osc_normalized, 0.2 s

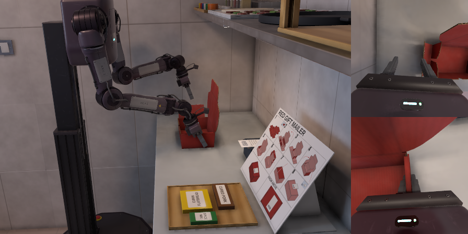R 529 -55 21, 47 0 -88, 1 -100 0, 9. L 499 323 154, 34 -10 -93, -2 -99 10, 62. Base. Camera 347 -1557 680, 3 94 -33, 100 -4 -3

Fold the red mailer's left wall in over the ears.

[0.000, 0.000, 0.000, 0.000, 0.000, 0.000, 0.86, 0.000, 0.000, 0.000, 0.000, 0.000, 0.000, -0.12, 0.000, 0.000, 0.000]
